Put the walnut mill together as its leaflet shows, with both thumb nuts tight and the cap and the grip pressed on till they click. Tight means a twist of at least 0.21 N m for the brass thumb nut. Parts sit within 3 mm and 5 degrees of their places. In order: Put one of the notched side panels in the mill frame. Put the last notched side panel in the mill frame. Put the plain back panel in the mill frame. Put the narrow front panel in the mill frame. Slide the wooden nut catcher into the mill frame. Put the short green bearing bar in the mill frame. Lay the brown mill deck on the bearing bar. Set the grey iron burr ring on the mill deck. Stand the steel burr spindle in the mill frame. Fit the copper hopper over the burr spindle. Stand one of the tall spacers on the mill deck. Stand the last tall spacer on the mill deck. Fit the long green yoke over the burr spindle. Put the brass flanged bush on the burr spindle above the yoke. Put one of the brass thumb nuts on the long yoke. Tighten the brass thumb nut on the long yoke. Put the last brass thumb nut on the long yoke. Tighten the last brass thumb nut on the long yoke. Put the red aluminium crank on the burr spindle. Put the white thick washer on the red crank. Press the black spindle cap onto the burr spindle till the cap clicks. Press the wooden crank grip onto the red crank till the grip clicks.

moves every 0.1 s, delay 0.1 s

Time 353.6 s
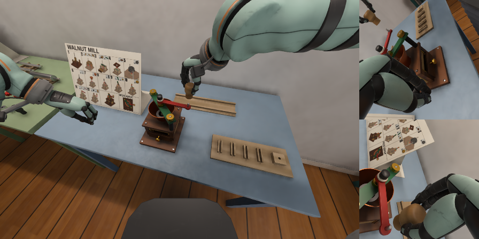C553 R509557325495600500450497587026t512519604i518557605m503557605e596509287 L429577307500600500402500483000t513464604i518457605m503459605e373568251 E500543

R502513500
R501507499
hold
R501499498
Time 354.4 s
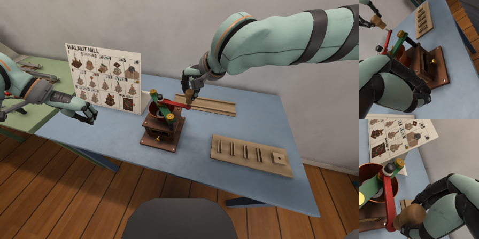C553 R509564325495600500450497587026t512519604i518557605m503557605e596512288 L429577307500600500402500483000t513464604i518457605m503459605e373568251 E500543

hold
R501500499
hold
hold
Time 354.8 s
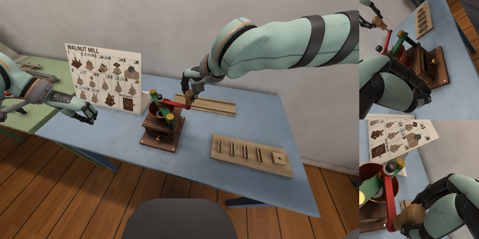C553 R509565325494600502450495586026t512519604i518557605m503557605e597513288 L429577307500600500402500483000t513464604i518457605m503459605e373568251 E500543

R501500500
R501503500500501500500
R501504499
R500504499
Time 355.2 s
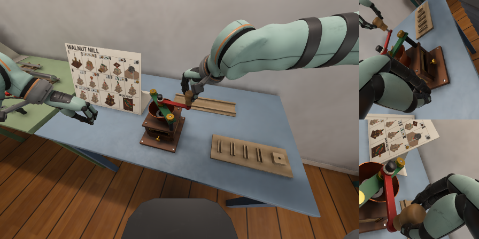C553 R509566326494600502450496587026t512519604i518557605m503557605e597513289 L429577307500600500402500483000t513464604i518457605m503459605e373568251 E500543

hold
hold
hold
hold
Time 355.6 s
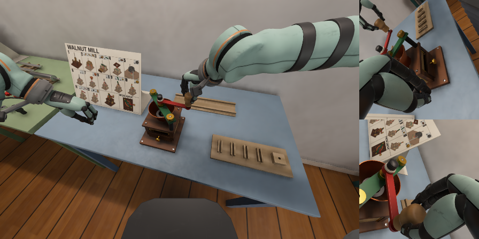C553 R509567326494600502451496587026t512519604i518557605m503557605e596514289 L429577307500600500402500483000t513464604i518457605m503459605e373568251 E500543

R500501494 L514495505500501500500
R498503488 L527491511500502500500
R493503480501500500500 L536489516500503500500
R487500474 L542488518500504500500e522498543
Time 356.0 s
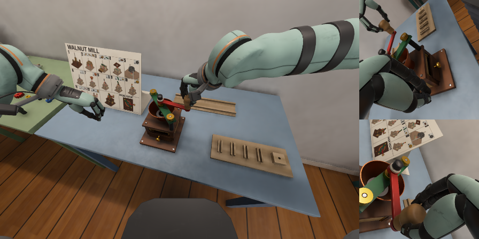C553 R508569322494600502451495587026t512519604i518557605m503557605e596514289 L436575310499600500401499485000t513464604i518457605m503459605e375567257 E500543

R482498472501499499500 L544486518501504500500e527499544
R479498473 L544486518501504499500e530498542
R480498479501500499500 L544486519501504499500e533496540
R485499486 L544487519501504499500e535495538
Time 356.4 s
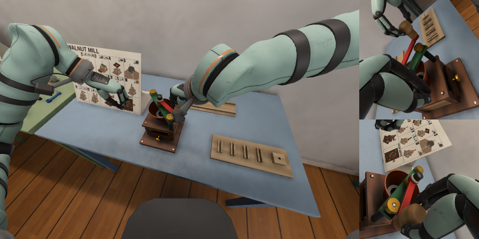C553 R501569312495600503450495586026t512519604i518557605m503557605e588509291 L452571318499600499400499490000t513464604i518457605m503459605e386564275 E500543

R493499493t503519495 L545487519501504499500e537494535
L545487519501504499500e539493531
L544487518501503500500e540492527
L539491515501503500500
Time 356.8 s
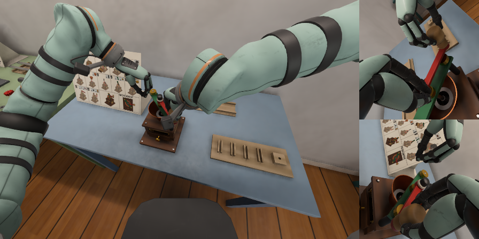C553 R497569309496600504450495587026t513519605i518557605m503557605e583507292 L474565328500600499400500497000t513464604i518457605m503459605e402561290 E500543

L525502509501502499500
L511511504
L503509500
hold
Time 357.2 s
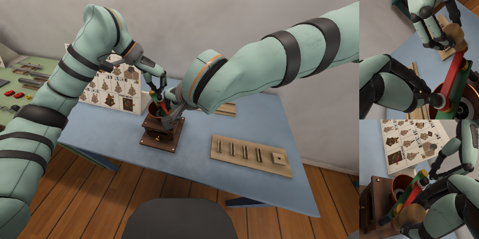C553 R497569309496600504450494587026t513519605i518557605m503557605e582507292 L483567332500600499400500500000t513464604i518457605m503459605e412561296 E500543

R500498498
hold
hold
hold
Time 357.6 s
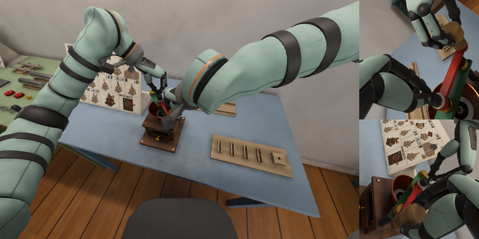C553 R497569309496600504450494587026t513519605i518557605m503557605e583507292 L483567332500600500400500500000t513464604i518457605m503459605e412562296 E500543

R500502498501500500500t502527491i499482494m501491496 L500502499
R500505497502500501500t503532488i499479493m501489496 L500505499
R500506498502500501500t503533487i499478492m501488495 L500505499
R500506499501500500500i499479492m500489496 L501504498
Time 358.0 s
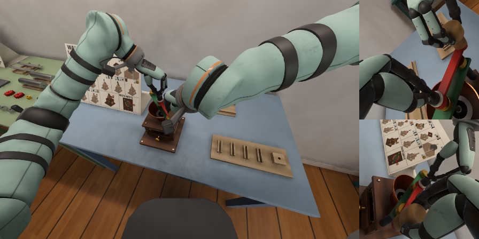C553 R497570308495600505450493586025t513519604i518556605m503557605e582508293 L483569332500600500400500500000t513464604i518457605m503459605e412563296 E500543

R500508499
R500510500
R500510500 Lt501496499m500499500
hold
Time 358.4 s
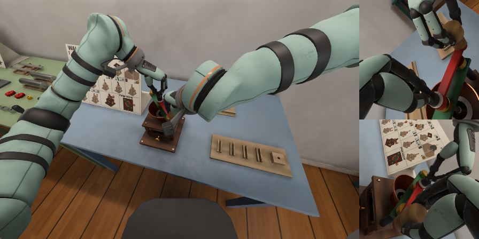C553 R496571309495600507450491586025t512519604i517556605m503557604e582509294 L483570332500600500400500499000t512465604i518458604m503460604e412564297 E500543

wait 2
R500504500t503529490i500480493m501490497 Lt502484494i499508497m501503499
R500500500t503526492i500482494m501491498 Lt504473487i498515492m501507496
R500498500t502524493i499484495m501492498 Lt504471484i498517491m501509495
R500496500t502523493i498485495 Lt503476488i498514493m500507496
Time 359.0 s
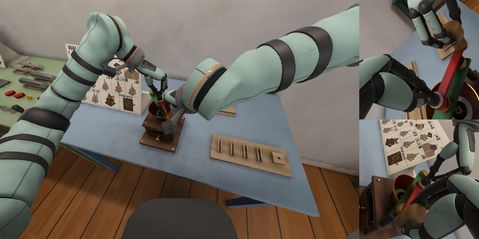C553 R496571309495600507450492586025t512519604i519556605m503557605e582509294 L483569332500600500400500500000t512464604i518458605m504460604e412564297 E500543

R500495499t502522494i498486496m501493498 Lt503483492i498510495m499505498
R500495499t502518495i499488496m501494498 Lt502488495i499507497m500503499
Rt502514497i499490497m501495498 Lt502494498i499503499m500501500
Rt501515496i499488496m501493497 Lt503494498i501503499m501500500
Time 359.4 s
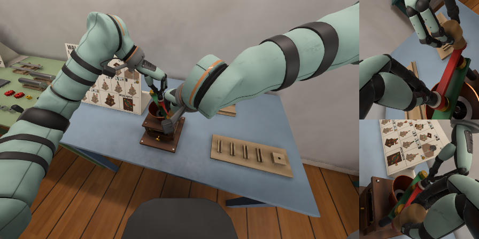C553 R496569309495600506450492586025t513519604i518557606m503558606e582508293 L483569332500600500400500500000t511462603i516458604m503461604e412563296 E500543

Rt501514497i499489497m500494498 Lt502492497i500504498
Ri499490497 Lt502491497i500505498m501501499
R501498500500499500500 L500501500t502489496
R505499503500494500500m501495498 L500493500i499506498m500502499
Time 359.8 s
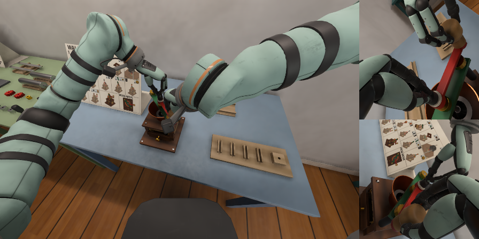C553 R496569308495600506450492586026t513518604i518557606m503557605e582508293 L483569332500600500400500500000t512463604i518459604m504460604e412563296 E500543

R509500506501489500500 L500483499t502488495i499507497m500503498
R515499511501481500500 L501469498t502487495i499509496
R520499515500474500500 L501459498t502487494
R521499518500471500500t501516496i500489497 L501454498t503486494i498510496m500504498e507469507
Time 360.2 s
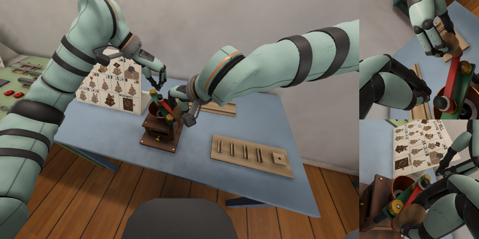C553 R501569312495600505432493573026t513518605i518557606m503557605e591513291 L483560332500600500400500500000t512461603i519458605m504460604e412557297 E500543

R518499522500470500500t501518496i499488497m500494498 L501455499t503486493i498510495
R514499525500470500500t501520495i499487496m500493498 L500463499t503485493i498511495
R511499525500471500500 L499472499t502492497i499507497m500502499
R507499520501477500500t501519495 L499484499t501501500i500501500m500499500
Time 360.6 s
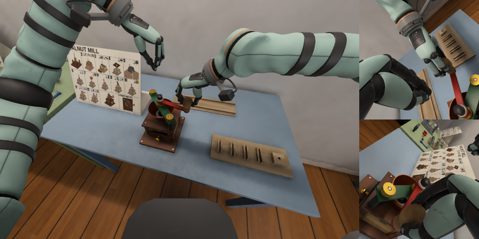C553 R508569323493600501407493536026t513519605i518557606m503557605e602523289 L483542332500600500400500500000t512460603i518458605m503460604e414544299 E500543

R503499513501484501500
R501499505 Lt501501499i500501499
R500499498500500500500
R498499493500505500500 Li500501499
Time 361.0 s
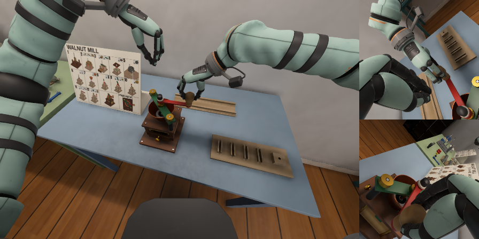C553 R510569327491600500402492517026t512519604i518557606m503557605e601529291 L483540332500600500400500500000t512463603i518456605m503459604e414540299 E500543

R496498491501508500500 Li500501500
R497498493501506500500 Lt500499500
hold
hold
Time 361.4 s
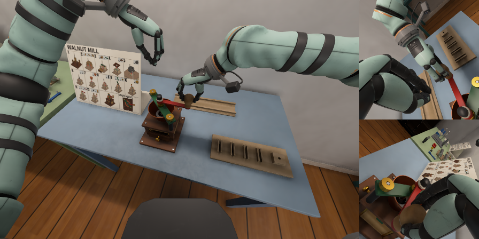C553 R509569325492600501404492525026t512519604i518556606m503557605e602527290 L483540332500600500400500500000t512463603i519456605m503459604e414540299 E500543

hold
hold
Li500502499
R499498498
hold
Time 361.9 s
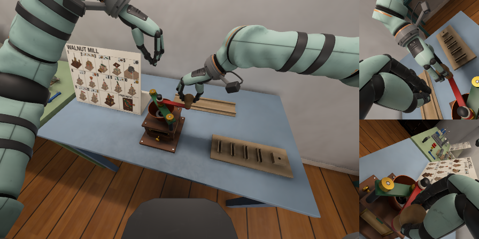C553 R509569325492600501404492525026t512519604i518556606m503557605e602527290 L483540332500600500400500500000t512463603i519456605m503459604e414540299 E500543

R499499499
hold
Lt500498500
Rt501514497i500491498m501495498
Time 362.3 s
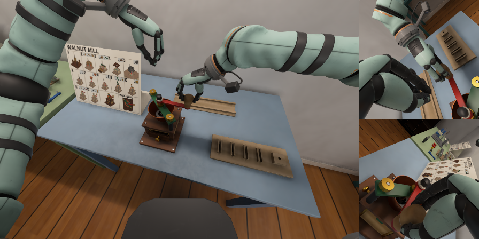C553 R509569325492600501404492525026t512519604i518556606m503557605e602527290 L483540332500600500400500500000t512463603i519456605m503459604e414540299 E500543

Rt500505499i500497499m500498499 Lm500501500
Rt500499500i500501500m500501500
Rt500499500m500501500 Lt500499499
Rt500499500i500502500m500502500
Rt500498500i500503500m500503500
Rt500495500i500507500m500507500
Rt500492500i500510500m500509500
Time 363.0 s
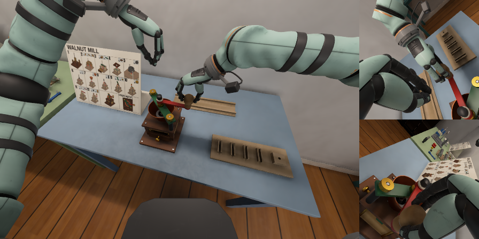C553 R509569325492600501404492525031t512515605i518559606m503559605e602527290 L483540332500600500400500500000t512463603i519456605m503460605e414541299 E500543

Ri500508500
Rt500498500m501504500
Ri500501500
hold
hold
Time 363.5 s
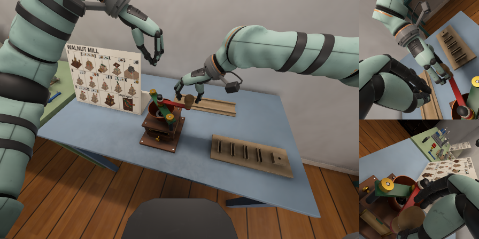C553 R509569325492600501404492525046t512510605i518568606m504568605e602527290 L483540332500600500400500500000t512463603i519456605m503460605e414541299 E500543

hold
R500490499t500495500i500506500m500506500 L489499503500495500500t499502501i500498501m500496501
R501481499t500489500i500511500m500511500 L476500509500490500500t499518503i500484503m499481503
R507474499499498498500t500486500i500514500m500514500 L466500512500486500500t499535502i502468502m498468503
R515471499499495497500 L460500514500483500500t500539500i500465499m500464500
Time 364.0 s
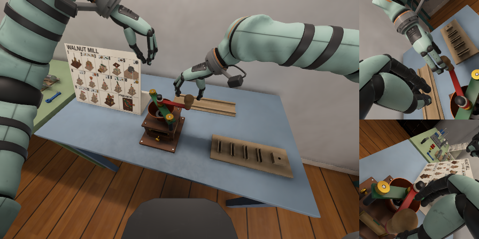C553 R509565325491600501404491525054t512506605i518573606m504573606e601525289 L478541334500600500400500492000t512466604i519453606m503455606e410541297 E500543

R525473500500492496500 L458500516500481501500i499474497e479503488
R532479501499491495500 L458500517500481501500m502485497
R529484502499492495500 L459501516500482501500t501505500i498495499
R522488501499493496500 L460500515501482500500
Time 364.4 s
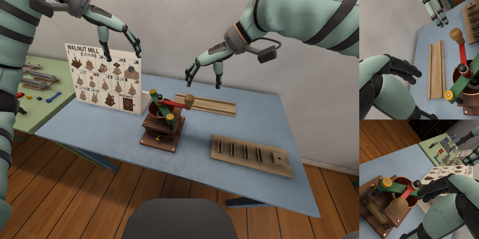C553 R521554326498600500401498514075t512495605i518583606m504583606e605522286 L457541342500600499407500462073t512504604i519418605m503419605e401542292 E500543

R512493500 L465500513501484500500t501500500
L472500510500488501500
L485499505500493501500
hold
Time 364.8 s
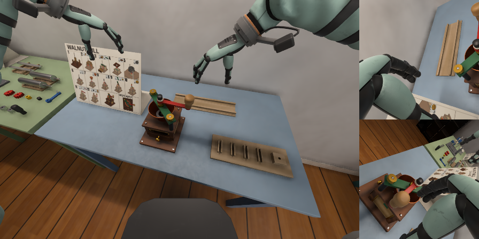C553 R525552326500600499400501509075t512495605i518583606m504583605e607521285 L443542348500600499418500443074t513504605i518417605m504417605e394541287 E500543

L501498499
hold
hold
hold
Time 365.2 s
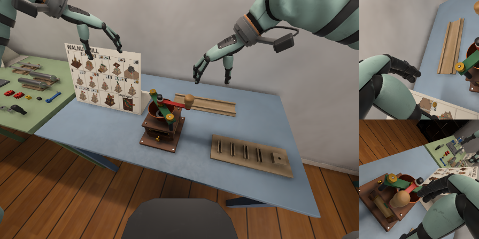C553 R525552326501600499400501509075t512495605i518583606m504583605e606521285 L443542348500600499418499443075t513504604i518417605m504417605e394541286 E500543

hold
hold
hold
hold
